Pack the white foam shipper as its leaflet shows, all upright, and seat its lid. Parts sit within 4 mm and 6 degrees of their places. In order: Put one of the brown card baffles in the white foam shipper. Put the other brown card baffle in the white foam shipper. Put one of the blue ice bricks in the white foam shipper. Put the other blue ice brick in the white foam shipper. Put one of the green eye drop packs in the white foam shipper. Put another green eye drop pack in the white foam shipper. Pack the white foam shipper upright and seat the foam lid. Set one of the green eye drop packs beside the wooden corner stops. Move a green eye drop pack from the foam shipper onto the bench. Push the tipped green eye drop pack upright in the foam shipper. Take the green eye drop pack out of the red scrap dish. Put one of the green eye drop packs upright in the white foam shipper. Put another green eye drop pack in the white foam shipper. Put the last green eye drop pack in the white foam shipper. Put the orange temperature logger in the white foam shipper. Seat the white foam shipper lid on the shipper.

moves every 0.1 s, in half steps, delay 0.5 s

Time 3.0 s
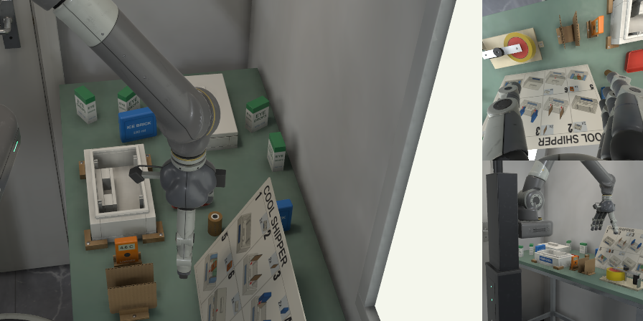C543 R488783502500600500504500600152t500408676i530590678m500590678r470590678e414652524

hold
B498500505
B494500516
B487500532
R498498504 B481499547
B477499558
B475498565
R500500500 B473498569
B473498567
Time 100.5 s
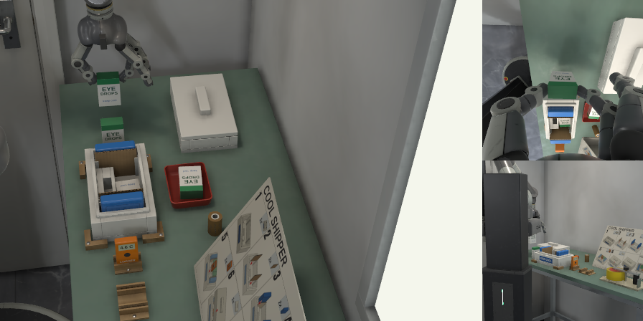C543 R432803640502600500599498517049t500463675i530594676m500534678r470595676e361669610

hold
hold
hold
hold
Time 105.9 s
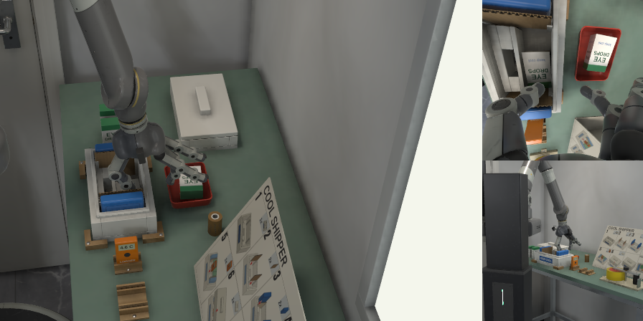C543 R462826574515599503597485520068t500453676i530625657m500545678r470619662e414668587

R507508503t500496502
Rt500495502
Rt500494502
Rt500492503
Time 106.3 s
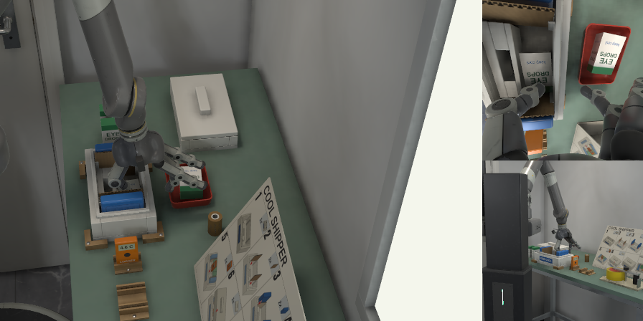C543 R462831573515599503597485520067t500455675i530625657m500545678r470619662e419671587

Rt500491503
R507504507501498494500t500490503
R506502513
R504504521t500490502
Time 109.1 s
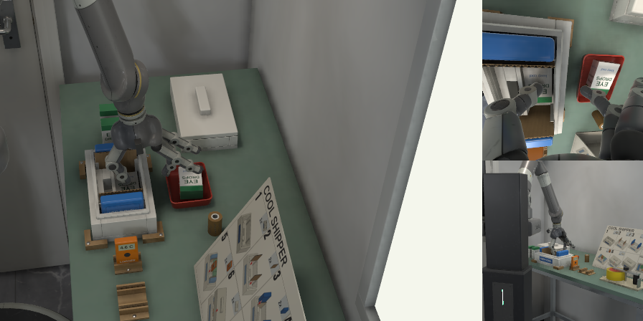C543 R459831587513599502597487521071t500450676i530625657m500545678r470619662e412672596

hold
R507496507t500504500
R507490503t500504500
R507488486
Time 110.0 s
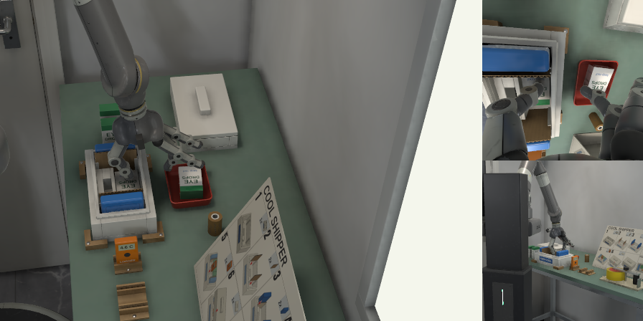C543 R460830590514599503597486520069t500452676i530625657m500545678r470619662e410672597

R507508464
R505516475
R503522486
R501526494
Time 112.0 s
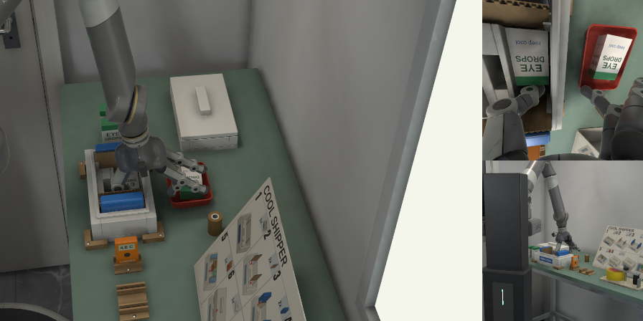C543 R463836575515599503597484520068t500453676i530625657m500545678r470619662e423674587

hold
hold
hold
R499494506
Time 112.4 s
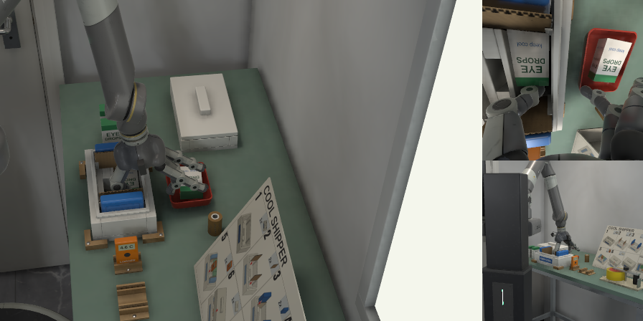C543 R462836576515599503597484520068t500453676i530625657m500545678r470619662e422674587

R498490504
R498486504
R498484504t500501500
R496484505e492484484
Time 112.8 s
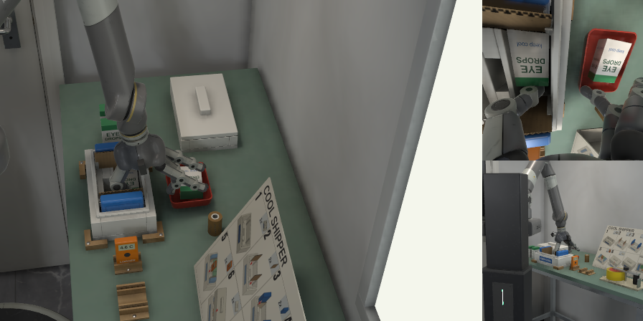C543 R462836576516599503597484521068t500453675i530625657m500545678r470619662e422674588

R497486507t500501501e491486487
R497486507
R497484507
R497484509
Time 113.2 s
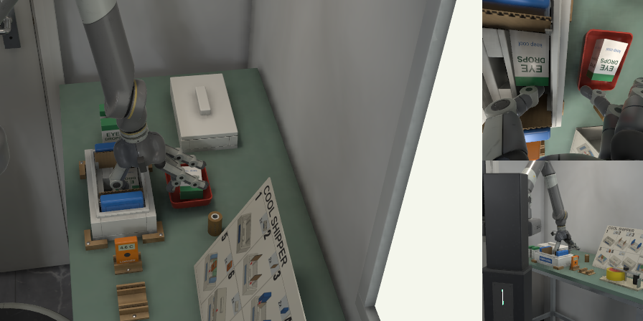C543 R463834576516599503597484521069t500453675i530625657m500545678r470619662e421672586

R498486511
R498486511t500499500
R498488511
R498492511
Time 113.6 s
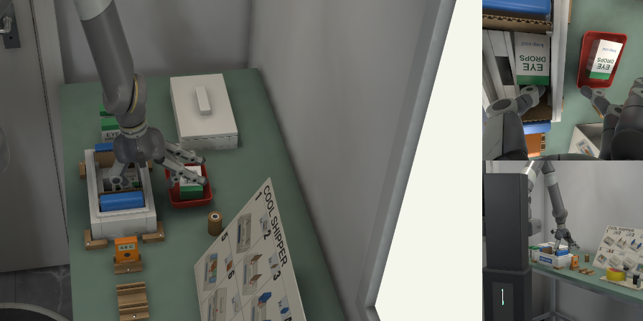C543 R462830577516599503597484521068t500454676i530625657m500545678r470619662e419669583

hold
Rt500500499
hold
hold
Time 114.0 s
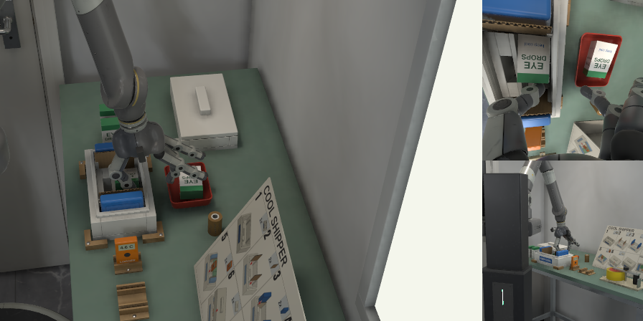C543 R462827577516599502596484521068t500454676i530625657m500545678r470619662e416667585

R498494511t500499500
R496488512
R495484515
R497486517
R496486519
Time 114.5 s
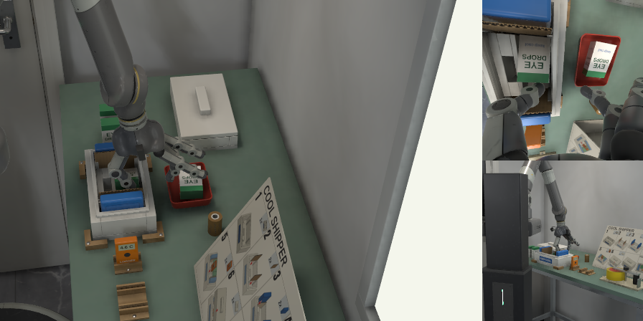C543 R462827577516599502596484521068t500454676i530625657m500545678r470619662e414667586

R496488519
R496488519
R497488521
R497490524t500501500
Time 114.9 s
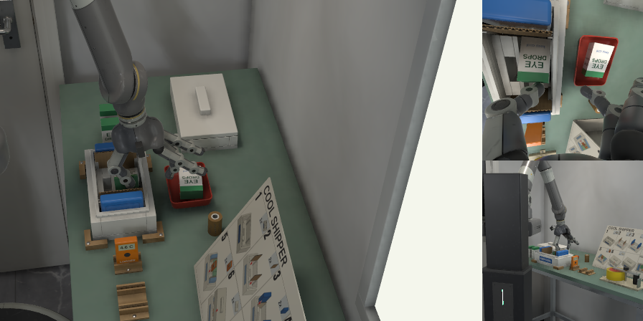C543 R462824578516599502596484521068t500453676i530625657m500545678r470619662e412666587

R497492524
R496494519
R497494521t500500501
R497496521t500499501
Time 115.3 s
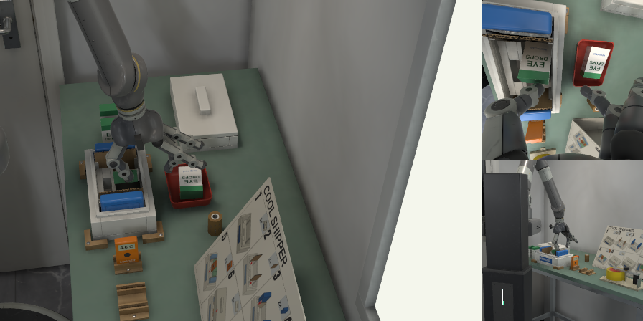C543 R461821580515599502597485521069t500453676i530625657m500545678r470619662e407665589

R497496521
R496498519t500498501
R496500519
R496500519t500497501
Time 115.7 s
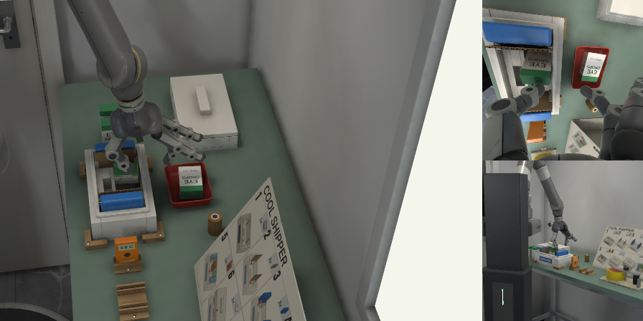C543 R460819584515599503597485521067t500454675i530625657m500545678r470619662e403664591

R496500519
R497500517
R495502515t500496501
hold
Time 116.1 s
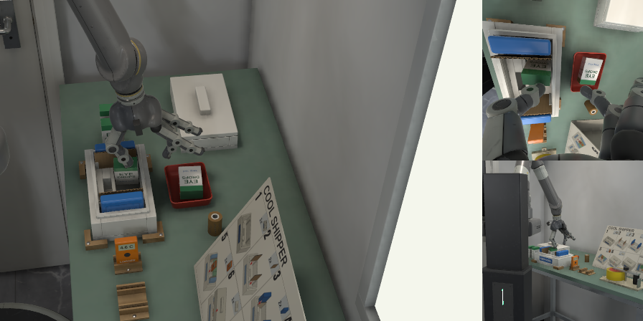C543 R460817588515599503597485520067t500455676i530625657m500545678r470619662e400664593

hold
Rt500497500
hold
hold
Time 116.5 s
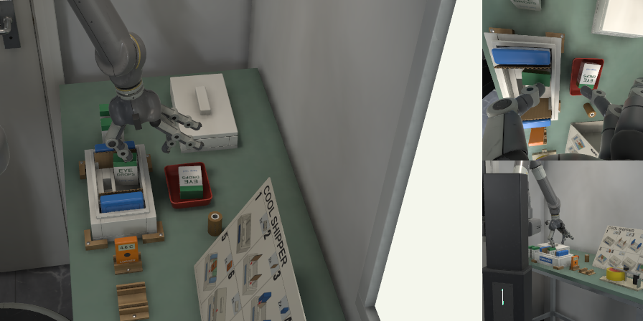C543 R459817592515599503597485520067t500454676i530625657m500545678r470619662e398664595

R498494501
R496486501t500497500
R484486501499504503500t500500499
R468494499498506508500t500501500
R459504503498510511500t500502500
R456508502497512514500
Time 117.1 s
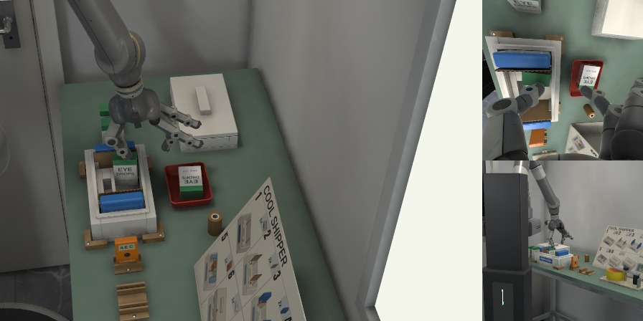C543 R459817593515599503597485520068t500453676i530625657m500545678r470619662e397664596

R463508503497510514500
R477506501499506510500
R488504500499504506500
R497502499499502503500
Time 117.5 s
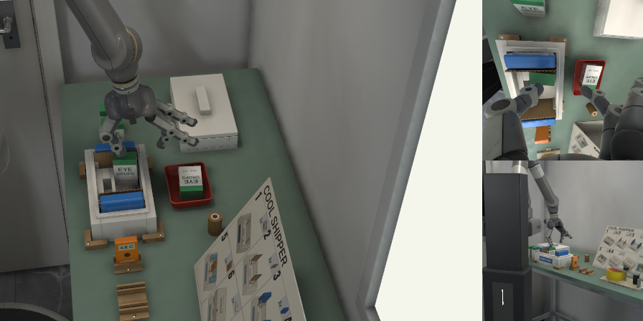C543 R455815593512599502598487518070t500452676i530625657m500545678r470619662e393663596

R500500500
hold
hold
R500508500500496500500
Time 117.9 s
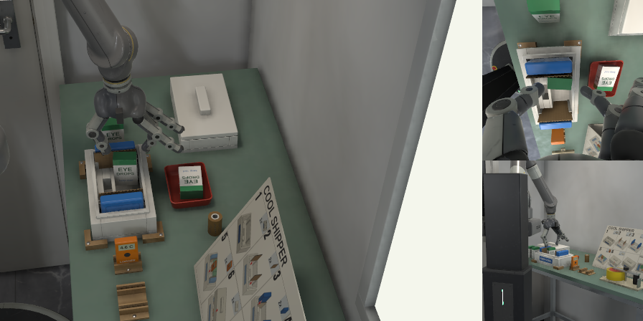C543 R447816593504600500599496511069t500453676i530625657m500545678r470619662e391664600

R499518498500492500500
R501528497500492500500
R501532497500494500500
R502528499
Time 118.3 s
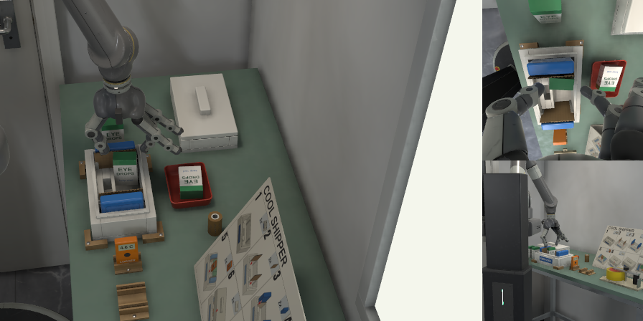C543 R446816593503600500600497510068t500453676i530625657m500545678r470619662e391665600

R500520500
R500510500
hold
hold
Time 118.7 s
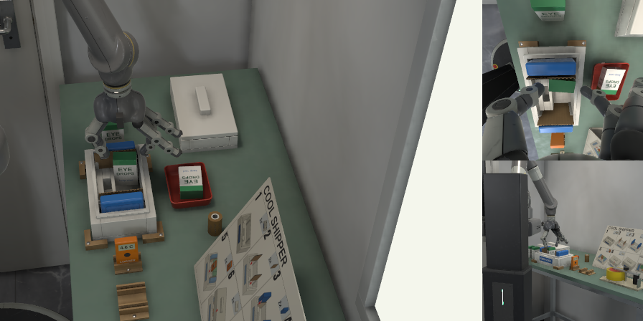C543 R446820593503600500599497514068t500453676i530625657m500545678r470619662e394666601

Rt500504500m500496500
Rt500505500m500495500
Rt500505500m500495500
Rt500505500m500495500
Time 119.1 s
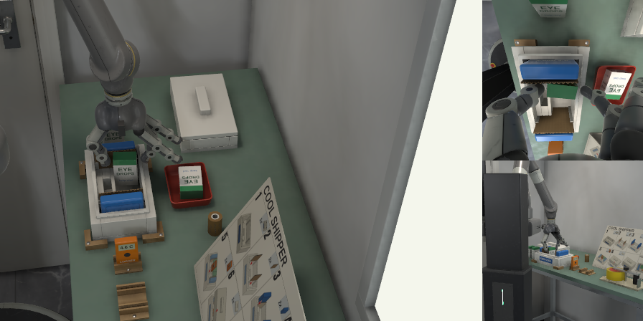C543 R447825593502600500599498515068t500453676i530625657m500545678r470619662e398669602

Rt500505500m500495500
Rt500506500m500495500
Rt500506500m500495500
Rt500501500m500499500
Rt500503499m500495499r500505495
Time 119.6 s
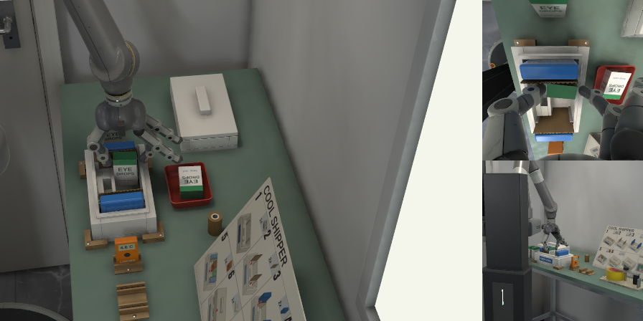C543 R447825593503600500599497515061t500457676i530625657m500541678r470619662e398669602

Rt500506498i500496503m500490497r500502498
Rt500508498i500492507m500487497r500498502
R500498500500494500500r500495504e498500501
R502498499500486500500t500508498i500492506m500487497r500494504e501498497
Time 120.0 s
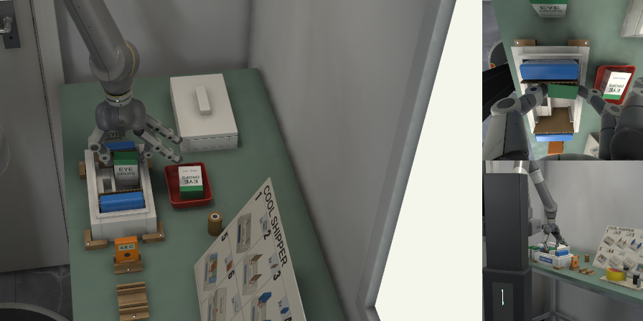C543 R447825593503600500599497515051t500462676i530625657m500536678r470619662e398669602

R502498499500484500500i500492506r500494504
R503498498500484500500i500492506r500494504
Ri500492505r500493505
hold
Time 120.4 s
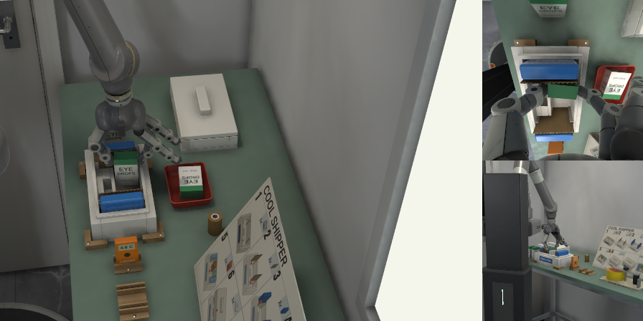C543 R447825593503600500599497516049t500462676i530620661m500535678r470616664e398669602

Ri500497501r500497502
Ri500496502r500502499
Ri500494503
R498500501i500493504
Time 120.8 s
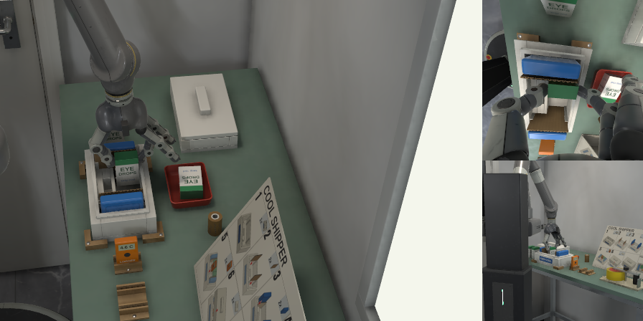C543 R447824592503600500596497527049t500463676i530611668m500535678r470609669e399668600

R498502501
R497504499499500498500i500496502
R497506499499502498500
hold
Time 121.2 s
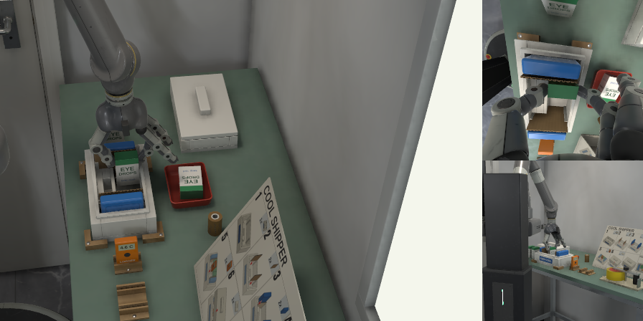C543 R447824592503600500596497527049t500463676i530604672m500535678r470605672e399668600

hold
Ri500498500
hold
Rt500506499m500491498
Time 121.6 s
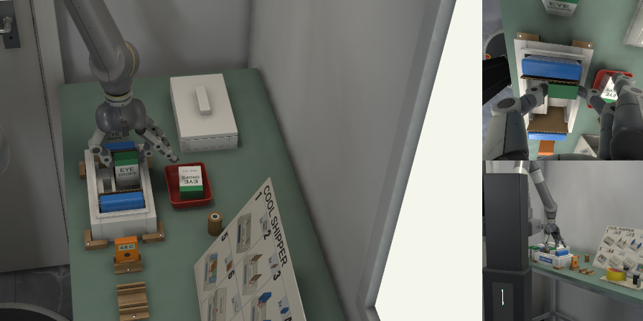C543 R447825592503600500596497527049t500463676i530597676m500535678r470608671e399668601

R500500500t500502500i500501500m500497500
Rt500499500i500502500m500501500
R500498500t500498500m500502500
R500496500t500497500m500503500
R500488500t500496500m500503500
R500476500t500493500i500513492m500506500r500508494
R506464498i500520488r500512491
R518458498i500522486r500513490
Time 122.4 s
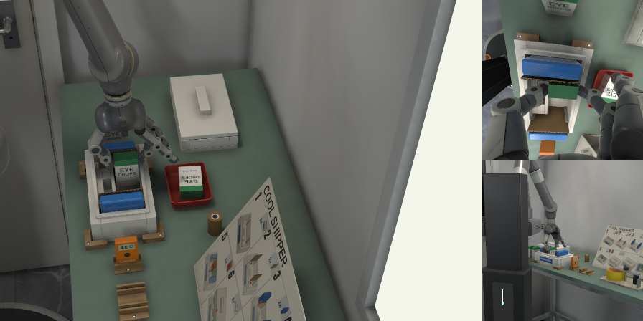C543 R447825592503600500596497526052t500462676i530596676m500537678r470608670e399668601

R546468494500504500500i500515489r500509492
R574482489501508502500i500508493r500506495
R594492486501512502500i500504496r500504496e545532518
R601498486500514500500i500503497e552542521
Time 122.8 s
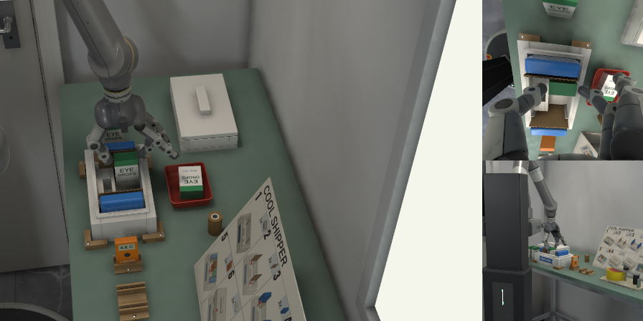C543 R447821592503600500596497526061t500457676i530603672m500541678r470611668e396667600

R601506486500514500500i500503497r500504496
R597516487500512500500r500505496
R578534487502508499500i500503497
R552548492502504499500r500503497
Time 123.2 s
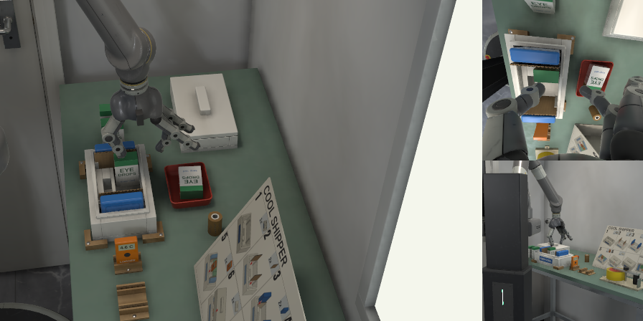C543 R459815591503600501597497522066t500454676i530619662m500543678r470621661e397666599

R528542496501502497500
R510530501
R500514500
R497504499
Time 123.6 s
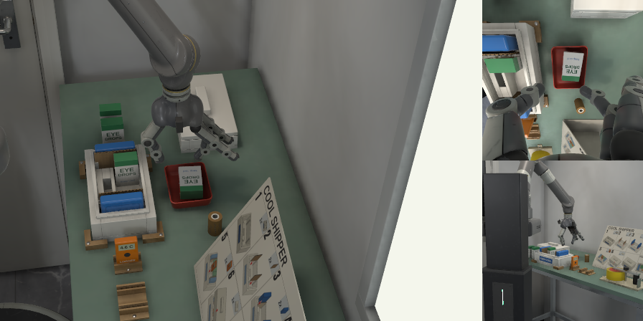C543 R480817588502600500599498513066t500454676i530617664m500543678r470623658e410676602

hold
hold
R499508506t500505500i500509492m500495500
R497516509
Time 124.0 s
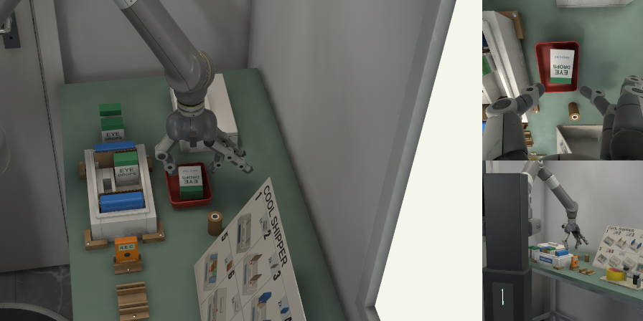C543 R486826587502600500599498511066t500454676i530616665m500544678r470625657e419684603

R495526515t500505500m500495500
R496534519i500506495m500496500r500499501
R495534518t500511498i500502498m500484497r500495504e507526517
R496530512t500504499i500504496m500494499r500499501
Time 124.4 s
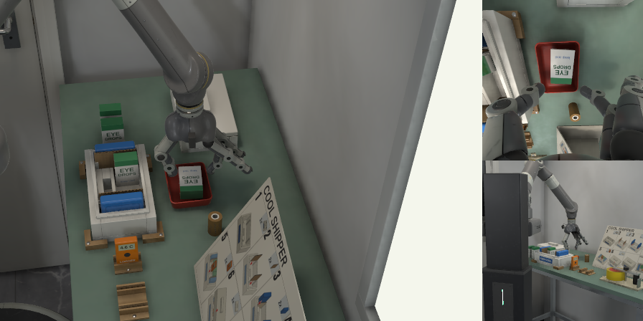C543 R486826587503600500599497511066t500454676i530616665m500543678r470625657e419684603

R497524507t500500501m500503500r500501499
R499516503t500497501m500508502
Rt500497501
hold
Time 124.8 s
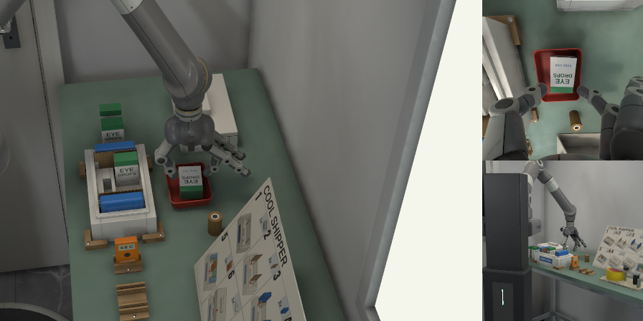C543 R485832591503600500599497511055t500459676i530621660m500537678r470624657e420688605

hold
R499502498
R499506498
R499506498
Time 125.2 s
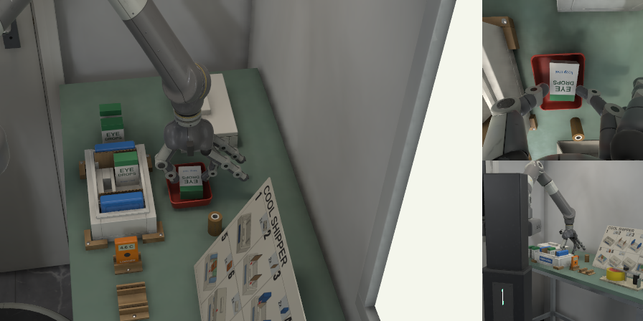C543 R484837592503600500599497511051t500462676i530624657m500536678r470624657e421691607

R497504499
R496504501
R496504501
R497504499
R497504499
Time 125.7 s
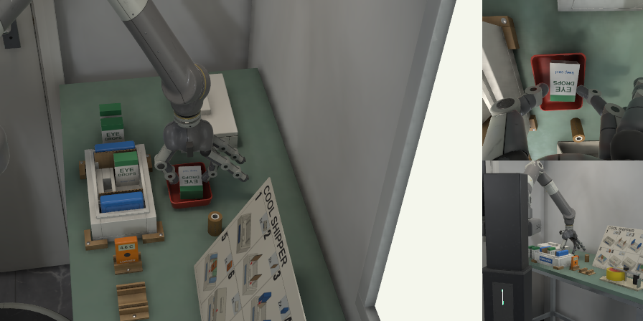C543 R484837592503600500599497511053t500461676i530624657m500537678r470624657e422692607

R497504499
R497506499m500500499
R500508500
R500508500
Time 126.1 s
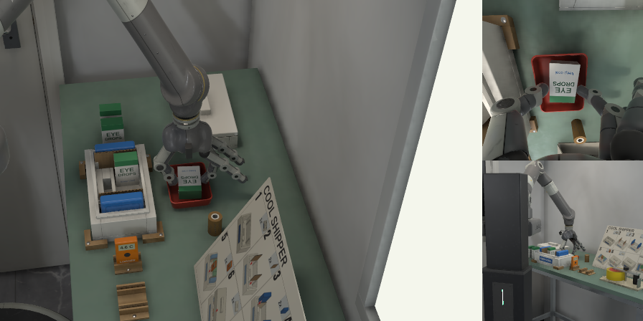C543 R483838592503600500599497511053t500461676i530624657m500537678r470624657e422692607

Rt500498500
R497506499m500501501
hold
hold
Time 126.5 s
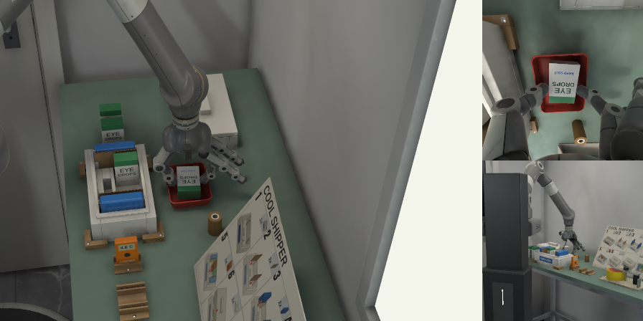C543 R483839592503600501599497511052t500462676i530624657m500537678r470624657e422692607

Rt500499500m500500501
Rt500503500i500498502m500495500r500498502
Rt500506499i500494505m500491499r500493506
Rt500508499i500493506m500489498r500493506
Ri500492506m500489498r500492506
Ri500492506r500492506
Ri500492506r500492506
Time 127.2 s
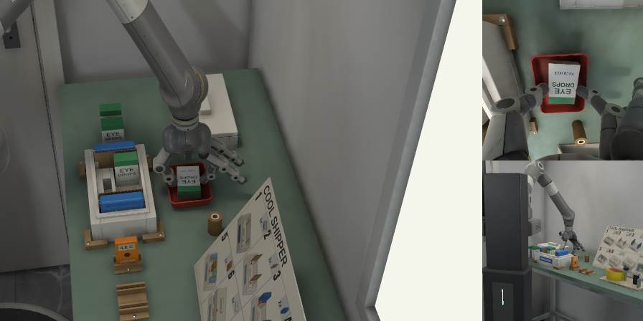C543 R483839592503600501599497511051t500462675i530624657m500536677r470624657e422692607

Ri500492505r500492505
Ri500492505r500492505
Ri500492505r500492505
R500500500i500492505r500492505
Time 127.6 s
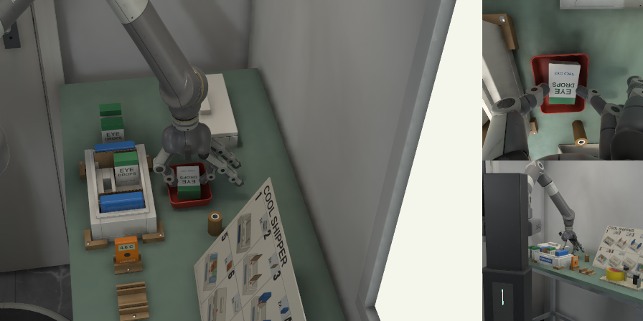C543 R483839592503600501599497511049t500463675i530616664m500536677r470616664e422692607

R500496500i500492504r500492504
R500492500
R500490500i500495502m500488498
R500490500i500496502r500497501
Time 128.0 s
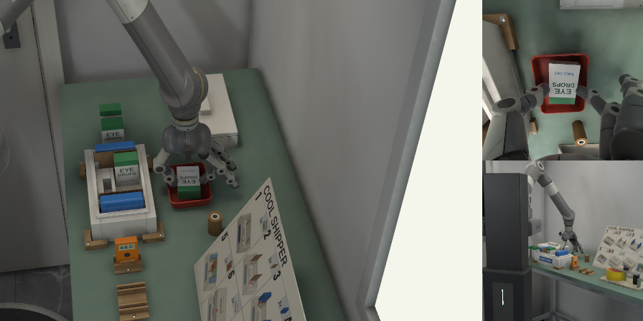C543 R483839592503600501599497511049t500463675i530606670m500536677r470606670e422692607

R500490500
hold
hold
hold
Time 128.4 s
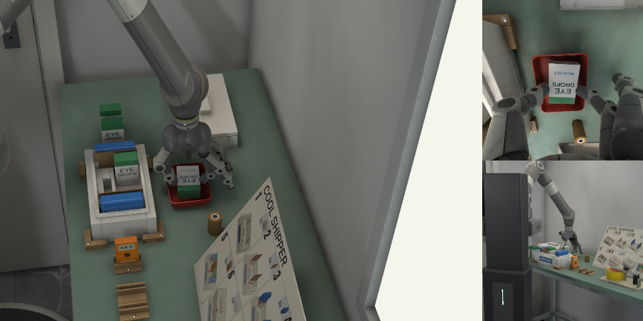C543 R483838592503600500599497511049t500463676i530597675m500535677r470597675e422692607

R500488500
R500478500
R503470501
R510470501
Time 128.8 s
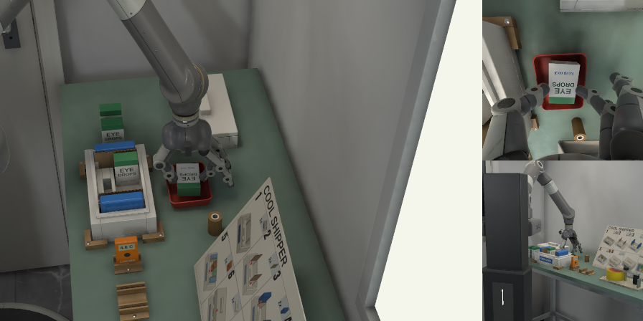C543 R483837592503600500599497511049t500463676i530594677m500535678r470595676e421690607

R531480504
R550492508
R562498510
R563500509
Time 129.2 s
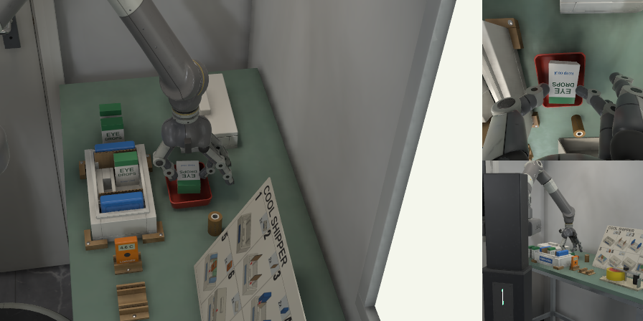C543 R483834592503600500599497511049t500463676i530594677m500535678r470595676e420689606

R563500509e525538502
R562500510
R562502510
R556504509
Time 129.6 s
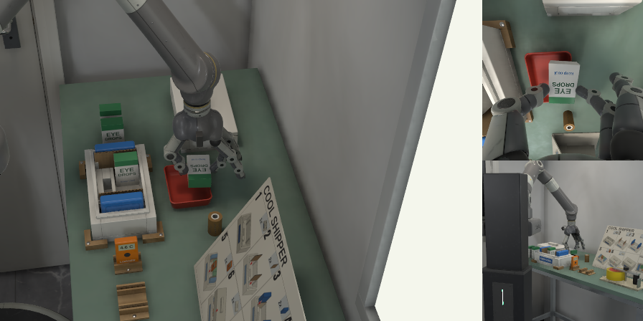C543 R491830593503600500599497511049t500463676i530594677m500535678r470595676e421689606

R539520505
R522536505
R510538501
R503530501
